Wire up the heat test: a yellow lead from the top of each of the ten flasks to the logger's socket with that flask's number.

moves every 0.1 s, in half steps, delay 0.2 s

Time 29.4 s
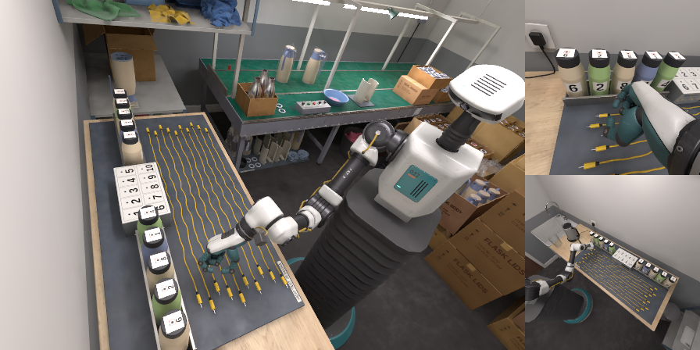C543 R505686333501588452400501499009t518530606i518564608m506544574r490540566l479539560e590678398

R483544493
R490518498
R498504499
hold
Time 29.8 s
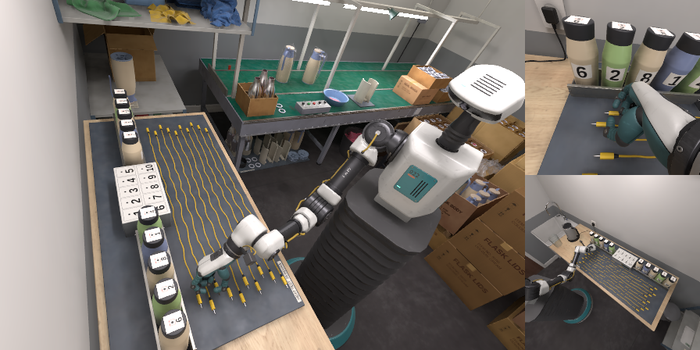C543 R502702328507588453401500486009t518530606i518564608m506544574r490540566l479539560e588677399

R504496501500500500500
hold
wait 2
R494512500
R483528500t500504499i500496499m500500499r500500499l500500499
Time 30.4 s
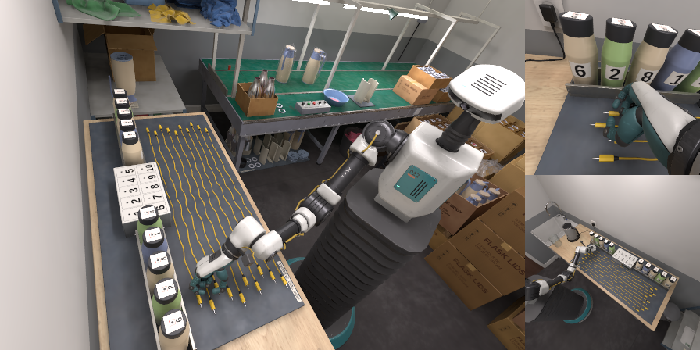C543 R501703328507588453401500486009t518530606i518564608m506544574r490540566l479539560e588677400

R476544501498498499500t500501500i500499500m500500501r500499500l501500500
R478548502t501506498i501495498m500500499r500500499l500500499
R489542502t500499500i500500501m500500501r500500501l500500501
R497530501
